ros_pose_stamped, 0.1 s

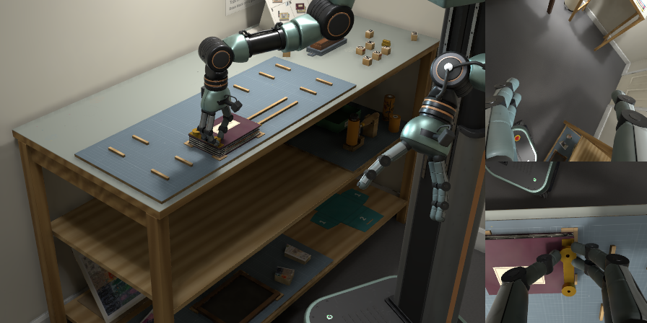R 454 -266 61, 0 0 -100, 90 44 0, 13, tips 0 -15 144, 12 15 146, -12 14 146. L 379 409 282, 55 31 -77, 80 -44 40, 126, tips 0 75 145, 12 -74 147, -12 -74 147. Base. Camera 1074 1240 1008, -36 -77 -53, -91 41 1
right_pose: {position: {x: 0.4535, y: -0.2664, z: 0.0609}, orientation: {x: -0.530, y: -0.848, z: 0.002, w: 0.001}}
right_gripper: {position: 0.0127}
right_thumb: {thumb_x: 0.0000, thumb_y: -0.0153, thumb_z: 0.1444}
right_index: {index_x: 0.0115, index_y: 0.0146, index_z: 0.1456}
right_middle: {middle_x: -0.0115, middle_y: 0.0145, middle_z: 0.1457}
left_pose: {position: {x: 0.3794, y: 0.4093, z: 0.2820}, orientation: {x: 0.780, y: 0.528, z: 0.335, w: 0.029}}
left_gripper: {position: 0.1261}
left_thumb: {thumb_x: 0.0000, thumb_y: 0.0751, thumb_z: 0.1454}
left_index: {index_x: 0.0115, index_y: -0.0741, index_z: 0.1465}
left_middle: {middle_x: -0.0115, middle_y: -0.0741, middle_z: 0.1465}
base: {forward: 0.0000, left: 0.0000, turn_left: 0.000}

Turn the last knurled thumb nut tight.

right_pose: {position: {x: 0.4528, y: -0.2655, z: 0.0612}, orientation: {x: -0.740, y: -0.672, z: 0.001, w: -0.003}}
right_gripper: {position: 0.0003}
right_thumb: {thumb_x: 0.0000, thumb_y: 0.0053, thumb_z: 0.1347}
right_index: {index_x: 0.0115, index_y: -0.0013, index_z: 0.1389}
right_middle: {middle_x: -0.0115, middle_y: -0.0005, middle_z: 0.1394}
left_pose: {position: {x: 0.3794, y: 0.4094, z: 0.2819}, orientation: {x: 0.780, y: 0.528, z: 0.336, w: 0.030}}
base: {forward: 0.0000, left: 0.0001, turn_left: 0.000}
